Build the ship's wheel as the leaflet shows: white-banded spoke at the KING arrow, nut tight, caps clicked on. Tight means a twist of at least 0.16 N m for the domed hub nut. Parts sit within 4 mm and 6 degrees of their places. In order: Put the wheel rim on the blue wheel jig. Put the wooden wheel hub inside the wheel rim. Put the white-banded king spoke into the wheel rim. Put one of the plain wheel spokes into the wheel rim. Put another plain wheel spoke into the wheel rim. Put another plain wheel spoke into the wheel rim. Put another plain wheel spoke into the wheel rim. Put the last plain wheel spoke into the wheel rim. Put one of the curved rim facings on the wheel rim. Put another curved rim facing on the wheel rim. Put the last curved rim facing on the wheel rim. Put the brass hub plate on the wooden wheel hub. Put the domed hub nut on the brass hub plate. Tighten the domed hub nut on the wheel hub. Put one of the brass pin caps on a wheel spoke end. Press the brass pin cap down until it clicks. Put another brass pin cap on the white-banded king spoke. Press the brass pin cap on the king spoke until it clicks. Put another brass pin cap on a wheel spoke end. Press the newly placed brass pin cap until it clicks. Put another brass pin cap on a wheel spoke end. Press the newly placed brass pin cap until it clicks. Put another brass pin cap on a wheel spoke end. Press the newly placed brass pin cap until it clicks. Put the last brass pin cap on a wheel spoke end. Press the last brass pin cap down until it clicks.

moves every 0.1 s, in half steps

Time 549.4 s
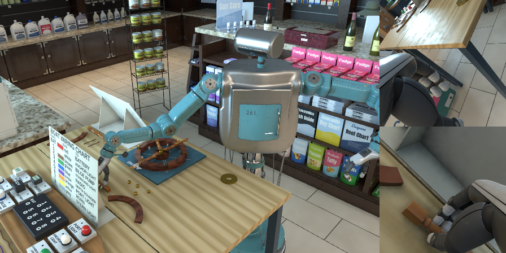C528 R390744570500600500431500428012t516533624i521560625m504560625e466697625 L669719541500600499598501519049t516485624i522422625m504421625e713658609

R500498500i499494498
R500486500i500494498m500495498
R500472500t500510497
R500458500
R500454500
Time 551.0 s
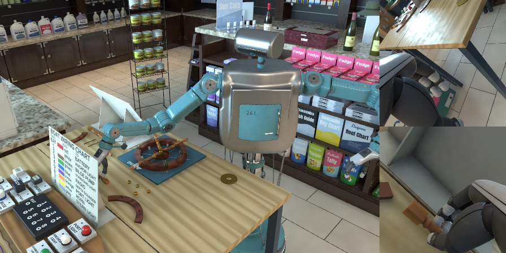C528 R390733570500600500431500428012t516533624i521559625m504560626e462694631 L669719541500600499598501519049t516485624i522422625m504421625e713658609

Re472466543
Re476468533
hold
hold
hold
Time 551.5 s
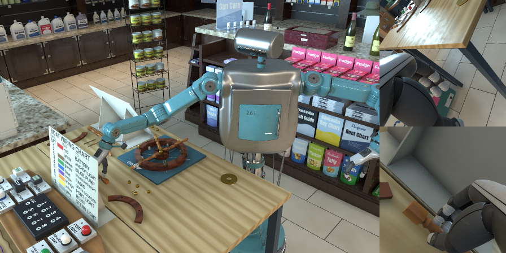C528 R390733570500600500431500428012t516533624i521559625m504560626e457688638 L669719541500600499598501519049t516485624i522422625m504421625e713658609

R500480500
R501458504
R514440520500496500500
R530438540500492500500
R547454561500486500500
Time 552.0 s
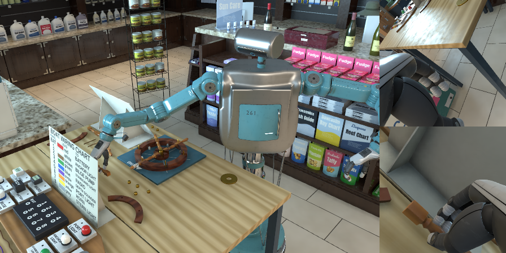C528 R393722574500600500433500426012t516533624i521559625m504560626e456687644 L669719541500600499598501519049t516485624i522422625m504421625e713658609

R557478575500482500500
R561494585500482500500
R563498589500482497500
R563500589501480499500
R563500587501480499500
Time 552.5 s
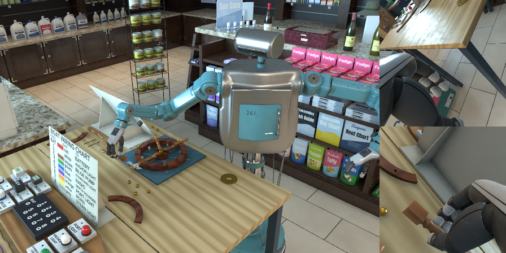C528 R409719595499600499446499416012t516533624i521559625m504560626e468696664 L669719541500600499598501519049t516485624i522422625m504421625e713658609

R563502587501480499500
R564502588501480499500
R564502588500480497500
R563502587500482497500
R563502587501482499500
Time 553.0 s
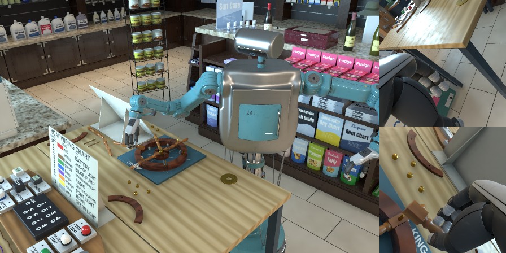C528 R425719618499600499461499408012t516533624i521559625m504560626e484700681 L669719541500600499598501519049t516485624i522422625m504421625e713658609

R561506585501480499500
R555518575500482497500
R544528558500488497500
R526532533501494499500
R508530512
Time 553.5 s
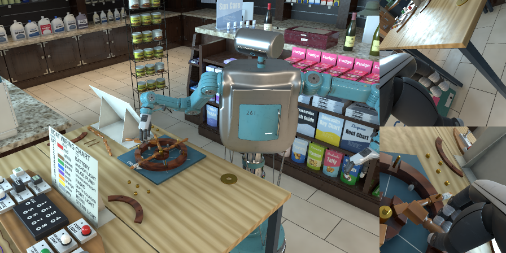C528 R437723634500600499473499404012t516533624i521559625m504560626e499700690 L669719541500600499598501519049t516485624i522422625m504421625e713658609

R501520501
R500508500
R500500500
hold
Rm500494497
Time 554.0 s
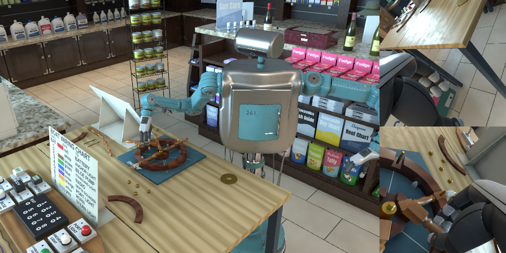C528 R438726635500600500473500404012t516533624i521559625m504559625e500701690 L669719541500600499598501519049t516485624i522422625m504421625e713658609

R500502500499498501500
R500506500500496503500
R501508499501496504500
R500510497501498504500
R500510497500498506500
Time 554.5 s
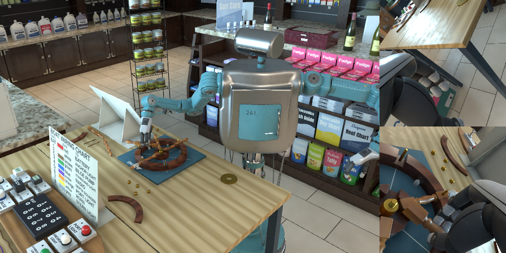C528 R438728634497600500475500403011t516533624i521559625m504559625e501701690 L669719541500600499598501519049t516485624i522422625m504421625e713658609

R500510500
R500510500
R500510500
R500506500
hold
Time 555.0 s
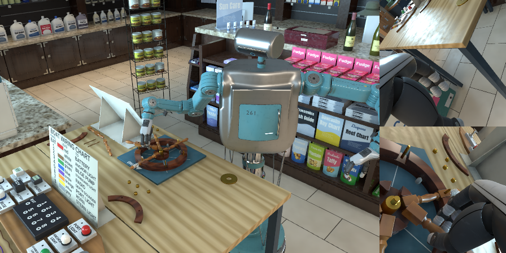C528 R438730634496600500476499403011t516533624i521559625m504559625e502702690 L669719541500600499598501519049t516485624i522422625m504421625e713658609

hold
hold
R499496501499500496500
R499490501499498493500
R497488500499498493500
R497488500500498494500
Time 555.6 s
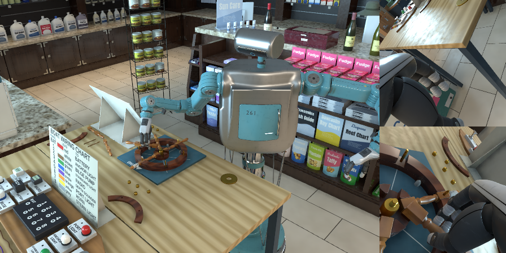C528 R437728634500600499477499403011t516533624i521559625m504559625e500701690 L669719541500600499598501519049t516485624i522422625m504421625e713658609

hold
hold
hold
R501502499
R501504499
R501506499503498500500t499510497
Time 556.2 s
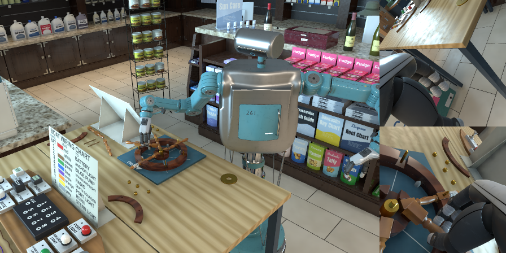C528 R438728634501600500477500403011t516533624i521559625m504559625e499701690 L669719541500600499598501519049t516485624i522422625m504421625e713658609

R503508500
R501510501
R500510500
hold
R500502500
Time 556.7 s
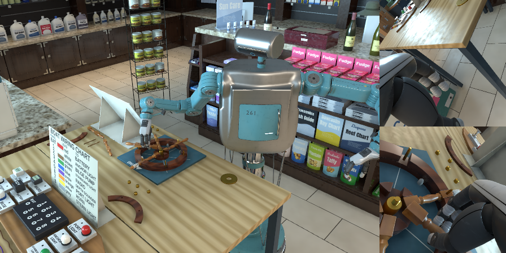C528 R438730634501600501478501402011t515533624i521559625m504559625e499701690 L669719541500600499598501519049t516485624i522422625m504421625e713658609

hold
hold
R500504500
R500508500499502499500
R499510499
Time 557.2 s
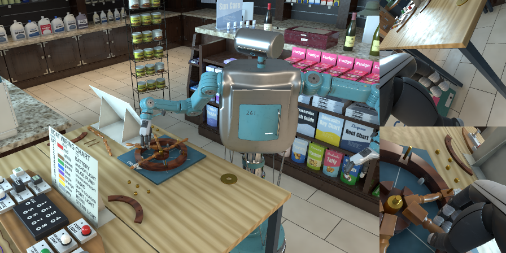C528 R438731634502600500477501403011t515533624i521559625m504559625e500701690 L669719541500600499598501519049t516485624i522422625m504421625e713658609

R500510500
R500510500
R500512500
R500510500
hold
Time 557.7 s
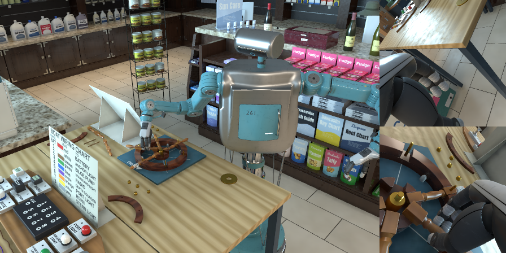C528 R438734634502600500477501403011t515533624i521559625m504559625e501702689 L669719541500600499598501519049t516485624i522422625m504421625e713658609

hold
hold
R500502500499500501500
R500504500499502501500
R500508500499502501500
R500510500
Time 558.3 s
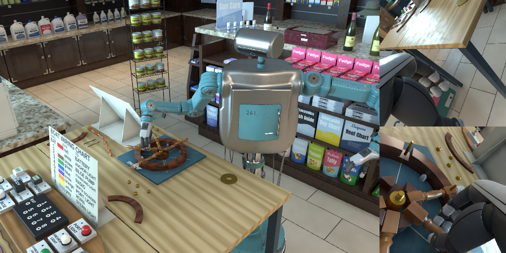C528 R438734634501600499476500403011t515533624i521559625m504559625e502703689 L669719541500600499598501519049t516485624i522422625m504421625e713658609

R500510500
R500508500
R500508500
R500508500
R500506500
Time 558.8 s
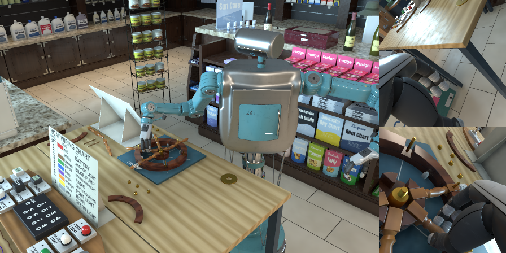C528 R438737634501600499476499403011t515533624i521559625m504559625e502703688 L669719541500600499598501519049t516485624i522422625m504421625e713658609

R500504500
hold
hold
hold
Rt500505499i500497499m500497499 L512500486t499495500i500505500m500505500
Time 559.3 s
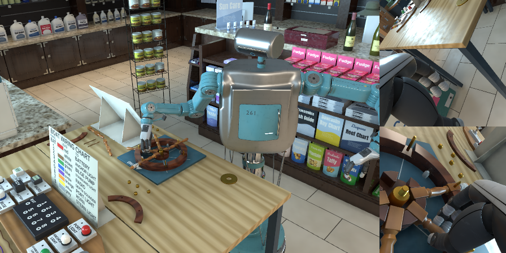C528 R438738634501600499476499403011t515533624i521559625m504559625e503704688 L669719541500600499598501519049t516485624i522422625m504421625e713658609

R500498500t501500500i500499500m500499500 L525500471
Rt500499500i500501500m500501500 L542498452t500495500i500505500m500505500
R500494500t500499500i500502500m500502500 L554498438501500499500t500496500i500505500m500505500
R500476500t500498500i500503500m500503500 L554498438t500496500
R500454497t500498500i500503500m500503500 L547498445m500501500
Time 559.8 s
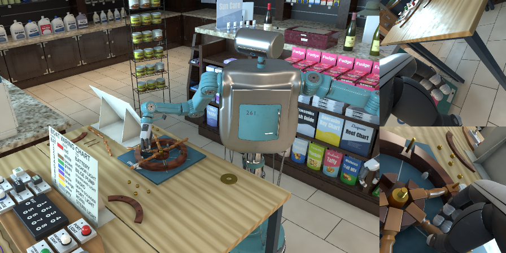C528 R438735634501600499476499403016t515531625i521561625m504561625e502703689 L680719528499600500598501519034t515478624i522430626m504429625e709663599

R507428487500494500500t500493500i500508500m500508500 L534500460t501486497i499509498m500504499
R518410472500486500500 L520500475t500498500i500502500m500501500
R529410455500478500500m500506500 L510500488t500502500i500498500
R538418442500472500500i500502500e447482487
R544426430500468500500 L501500499
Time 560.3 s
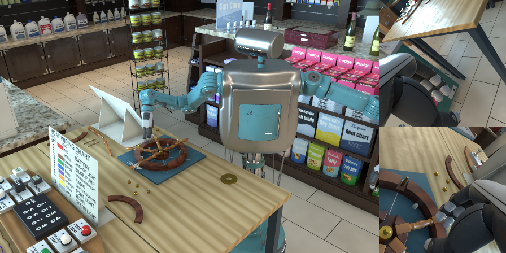C528 R443714626500600500491500400031t515524625i521569625m504570625e492697690 L685719522500600500598500519029t515475624i521431625m504431625e705665593

R546430426500468500500
R547432428500466500500
R547432428500466500500
R547430428499466499500m501500500
R547432428499466499500
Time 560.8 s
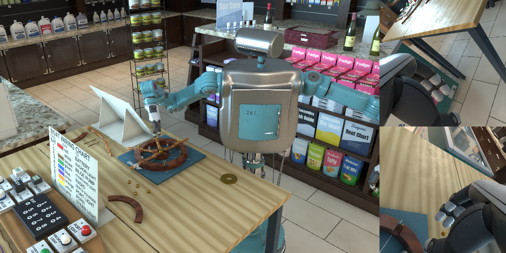C528 R456695606499600500521500402031t515524625i521569625m504570625e472689680 L685719522500600500598500519030t515476624i521431625m504431625e705665593

R544438433500470500500
R538446442500474500500
R528460457499480499500
R515474472499486499500
R507488487
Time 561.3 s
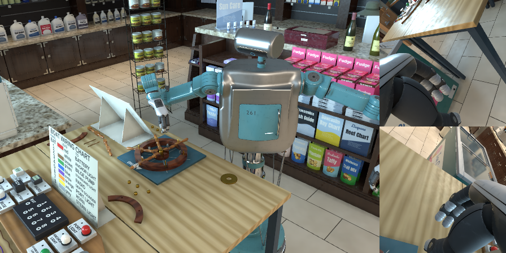C528 R465683593500600500542500409032t515524625i521569625m504570625e458679668 L685719522500600500598500519030t515476624i521431625m504431625e705665593

hold
hold
hold
B499499497
B498497488
